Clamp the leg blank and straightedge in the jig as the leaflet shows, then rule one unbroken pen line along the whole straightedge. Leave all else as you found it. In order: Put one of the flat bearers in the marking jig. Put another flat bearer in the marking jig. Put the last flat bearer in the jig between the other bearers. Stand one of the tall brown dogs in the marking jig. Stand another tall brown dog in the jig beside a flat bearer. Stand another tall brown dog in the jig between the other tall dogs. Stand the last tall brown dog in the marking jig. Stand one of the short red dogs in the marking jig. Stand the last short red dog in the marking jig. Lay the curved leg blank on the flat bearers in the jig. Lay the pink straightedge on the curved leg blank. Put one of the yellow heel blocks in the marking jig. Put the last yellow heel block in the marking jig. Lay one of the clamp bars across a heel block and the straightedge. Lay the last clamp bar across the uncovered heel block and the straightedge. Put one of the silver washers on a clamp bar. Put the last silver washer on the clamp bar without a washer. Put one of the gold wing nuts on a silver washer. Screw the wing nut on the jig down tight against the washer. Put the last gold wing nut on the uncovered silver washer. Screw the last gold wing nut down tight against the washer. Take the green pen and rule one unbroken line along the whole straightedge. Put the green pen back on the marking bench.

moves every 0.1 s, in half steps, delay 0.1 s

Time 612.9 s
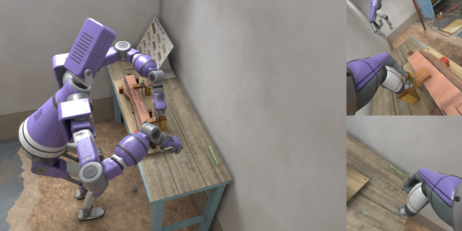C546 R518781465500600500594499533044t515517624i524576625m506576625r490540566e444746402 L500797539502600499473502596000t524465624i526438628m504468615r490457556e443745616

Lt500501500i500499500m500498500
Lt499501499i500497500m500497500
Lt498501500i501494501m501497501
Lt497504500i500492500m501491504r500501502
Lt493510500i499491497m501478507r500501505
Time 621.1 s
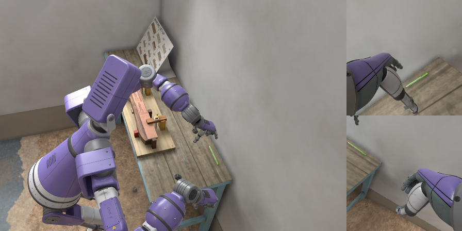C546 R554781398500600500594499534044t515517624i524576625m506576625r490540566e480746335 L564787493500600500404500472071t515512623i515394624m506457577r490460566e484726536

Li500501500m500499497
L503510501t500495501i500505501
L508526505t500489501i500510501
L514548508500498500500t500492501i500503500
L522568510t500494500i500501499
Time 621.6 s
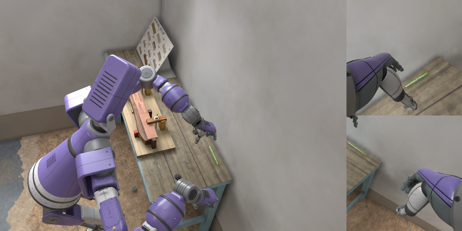C546 R554781398501600500594499534044t515517624i524576625m506576625r490540566e480746335 L566792494500600500404500472057t515503624i515405626m506456574r490460566e485729536

L526580512t500495501i500502501e519546486
L524584513500498500500t500485501i500514502m500500497r500500498e517548485
L521572511t500496500i500504500m500500499r501500500e513544487
L517558508t500490500i500509500m500500498r500500499e510538489
L515548505t500508499i500493498m500500502r500500501e509530488
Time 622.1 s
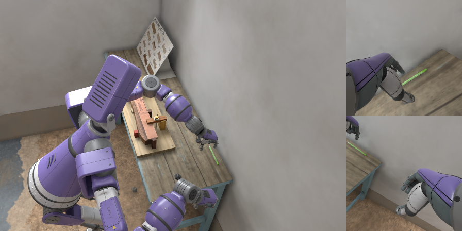C546 R554781398500600500594499534044t515517624i524576625m506576625r490540566e480746335 L571811497499600500404499471043t515492625i515413627m506456573r490460565e489740532

L515544505
L512540504r500500501
L509534504
L507522503
L504510502
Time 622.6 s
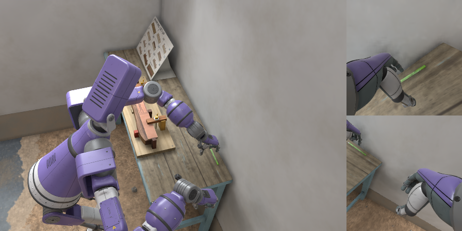C546 R554781398500600500594499534044t515517624i524576625m506576625r490540566e480746335 L574820498499600500404499471054t515500624i515406625m506456574r490460566e491747530

hold
hold
L501508497502498499500
L501516494
L501520494
L501516497
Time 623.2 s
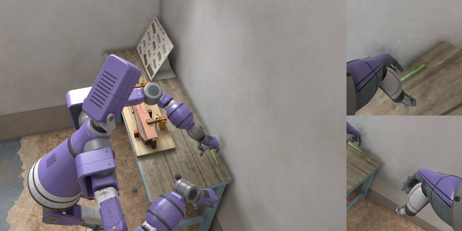C546 R554781398500600500594499533044t515517624i524576625m506576625r490540566e480746335 L575823497500600500405500470054t515500624i515406625m506456574r490460566e491749528

L499514498
L493512497
L491506496
L486502497
L485500495
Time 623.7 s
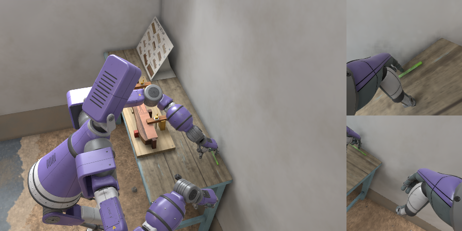C546 R554781398500600500594499534044t515517624i524576625m506576625r490540566e480746335 L573825496500600500405500470054t515500624i515406625m506456574r490460566e491749529

L485500495
L487500494e499490503
L485500495
L485500495
L486500497
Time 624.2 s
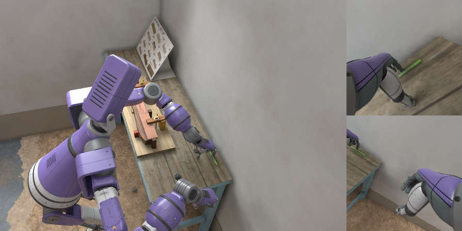C546 R554781398500600500594499534044t515517624i524576625m506576625r490540566e480746335 L570825495500600501405500470054t515500624i515406625m506456574r490460566e490748531

L488500496
L490500495
L492500495
hold
hold
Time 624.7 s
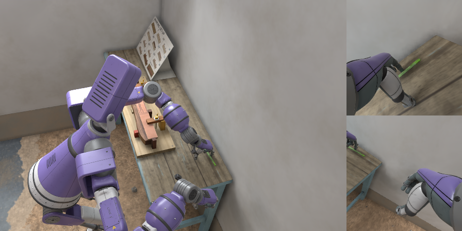C546 R554781398500600500594499534044t515517624i524576625m506576625r490540566e480746335 L567825494500600501405500470054t515500624i515406625m506456574r490460566e490747532

hold
L507492503t500496499i500507495
L512486504t500492494i500513487
L515482505t500488487i501514484
L515486505500498500500t500489484i501510488
L512490504t501490488i502510495
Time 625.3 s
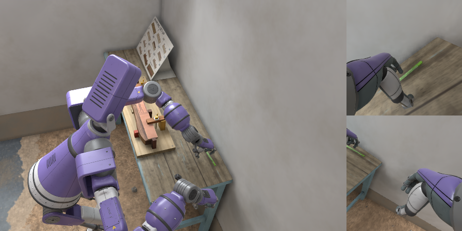C546 R554781398501600500594499534044t515517624i524576625m506576625r490540566e480746335 L569823495500600501405500470034t516488615i516422610m506456574r490460566e490746531

L510496505500496500500t501488494i501509499
L508500505500496500500t501490498i501505500
L508502505500494500500t501490500i500505500
L508502505t499500500i500502499
L507502503500496500500t500497498i502509496m500500498r500500498
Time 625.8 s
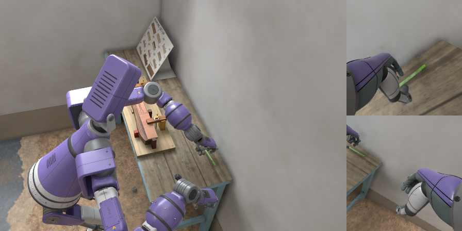C546 R554781398501600500594499534044t515517624i524576625m506576625r490540566e480746335 L572822496500600500406500466013t517473607i517433608m506456574r490460566e491747529

L507502503500494500500t500501500i500502500m499500500r500500501
L508502502t501498500m500500501r500500501
L508502502500496500500t501496499i500503500m501500500r500500501
L509502504499496498500t501488495i502511495m500500497r500500497
L507502503499494498500t500499500i500501500m499500500r500500499
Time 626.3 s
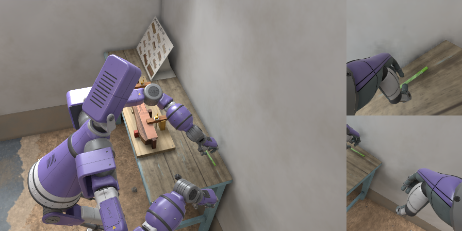C546 R554781398500600500594499534044t515517624i524576625m506576625r490540566e480746335 L574823497500600500407500462007t518470605i518439606m507457574r490460566e492748528

L507502503500494500500t500503502i499494502m500500501r500500501
L507502503i499493503m500500502
L507504503500496500500
L508502505500496500500
L507502503500496500500
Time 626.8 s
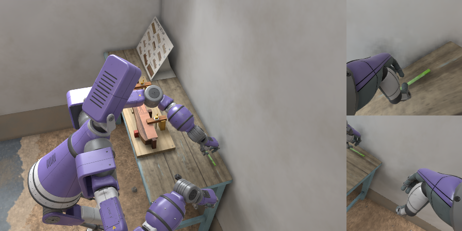C546 R554781398500600500594499534044t515517624i524576625m506576625r490540566e480746335 L575823498500600500409500458009t518470606i518436607m506457574r490460566e492750526

hold
L501502502500498500500
L501500502e501494497
hold
hold
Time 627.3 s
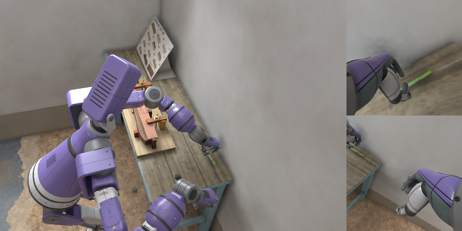C546 R554781398500600500594499534044t515517624i524576625m506576625r490540566e480746335 L576824498500600500410500457009t518470606i518436607m506457574r490460566e493749525

hold
L499504498
L499510498
L499512498
L499512498
L499512498
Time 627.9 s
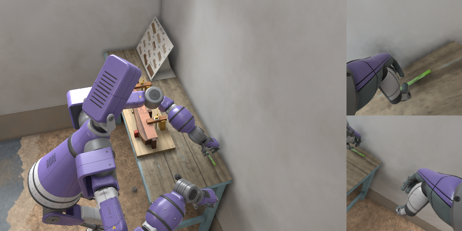C546 R554781398501600500594499534044t515517624i524576625m506576625r490540566e480746335 L576825498500600500410500457009t518470606i518436607m506457574r490460566e493751524

L499512498
L500512500
L500512500
L500512500
L500512500
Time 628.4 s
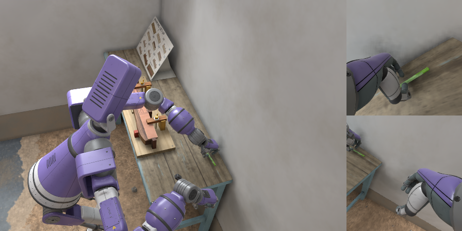C546 R554781398501600500594499534044t515517624i524576625m506576625r490540566e480746335 L576828498500600500410500457009t518470606i518436607m506457574r490460566e493753524

L500512500
L500512500
L500510500
L498512501
L500500500
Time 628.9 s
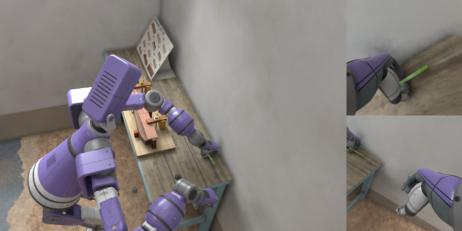C546 R554781398501600500594499534044t515517624i524576625m506576625r490540566e480746335 L576831498500600500410500457009t518470606i518436607m506457574r490460566e493754523

hold
L500500500i499499502
Li500499501
hold
hold
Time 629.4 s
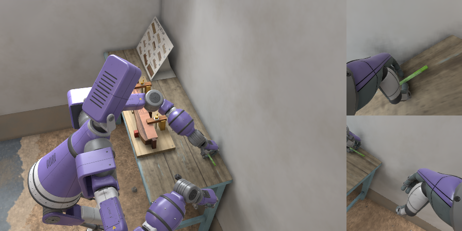C546 R554781398501600500594499534044t515517624i524576625m506576625r490540566e480746335 L576830498500600500410500457009t518470606i518435608m506457574r490460566e493754523

Lt500495500i500505500
hold
Li500505500
Li501505500
Lt500499500i501505500
Lt500498500i501505500
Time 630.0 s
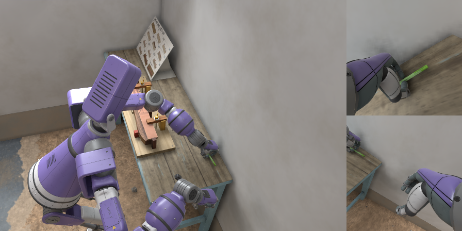C546 R554781398501600500594499534044t515517624i524576625m506576625r490540566e480746335 L576830498500600500410500457001t518465606i519442608m506457574r490460566e493754523

Lt500497500i500505500
Lt500500499i500501499
Lt500498498i500502498m500500497r500500497
hold
Lt500496499i500504499m500500497r500500497
Lm500500497r500500497
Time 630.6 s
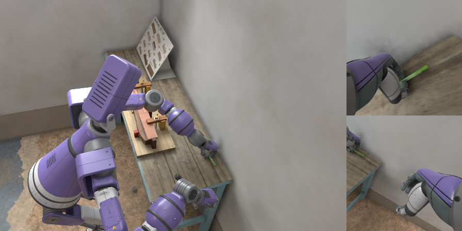C546 R554781398500600500594499534044t515517624i524576625m506576625r490540566e480746335 L576830498500600500410500457000t518465606i519445607m506457572r490460563e493754523

Lm500500497r500500497
Lm500500497r500500497
Lm500500497r500499497
L500496500m500499498r500499499
L500490500m500500501r500499501
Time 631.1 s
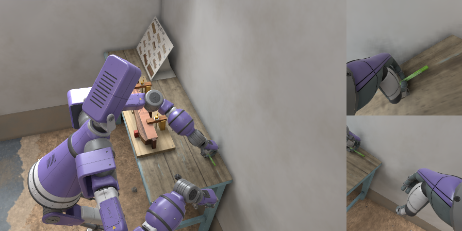C546 R554781398501600500594499534044t515517624i524576625m506576625r490540566e480746335 L576830498500600500410500457000t517464606i519445608m506456567r490459559e493754524

L500484500t501496498i501504498m500500502r500500503
L500480500t501495498i501505498m500500503
L497476499i501506497
L492468498t501494497m500500501
L482454494t501493497i502507496
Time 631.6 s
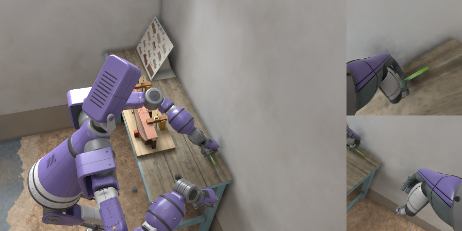C546 R554781398500600500594499534044t515517624i524576625m506576625r490540566e480746335 L575826497500600500410500457000t518464606i519446608m506456569r490459562e492750526

L477434493
L469418488t500492496i501508495m500500499r500500499e489438523
L467406488e484430524
Re500502500 L463400485t501491495i501509494e481430523
L463398485e478434521
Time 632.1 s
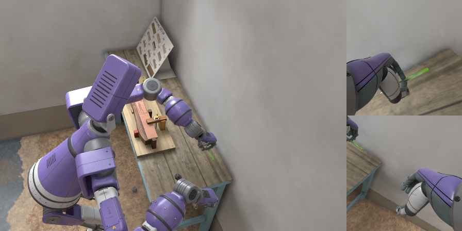C546 R554781398500600500594499534044t515517624i524576625m506576625r490540566e480746335 L568806495501600500410501457000t517463606i519446608m506456569r490459561e489735532

L464406487t501490495i502511494m500500499r500500499
L469414488
L476434491t501488494i501512492m500500498r500499499
L484452493
L490472495t502487493i501513491r500499499
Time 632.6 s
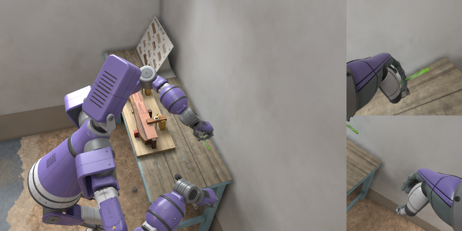C546 R554781398500600500594499534044t515517624i524576625m506576625r490540566e480746335 L560785492501600500410500457000t518463606i520446609m506456567r490458560e484724535

L494488499
Lt502486492i502514490m500499499r500500499
hold
Lt502485491i503515489r500500499
B500501500
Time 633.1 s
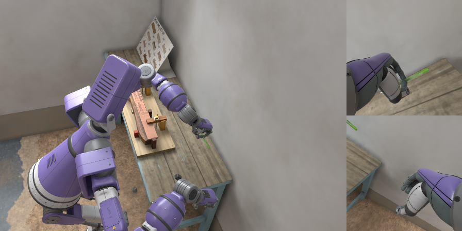C546 R554781398500600500594499534044t515517624i524576625m506576625r490540566e480746335 L559782492500600500410500457000t518463606i519446609m506455566r490458558e484724535

Lt502484490i504515488m500500499 B499504500
B499508500
Lt502483489i504516487m500500499r500500499 B498513500
B498517500
Lt502482489i504517487m500500499r500499499 B497521500
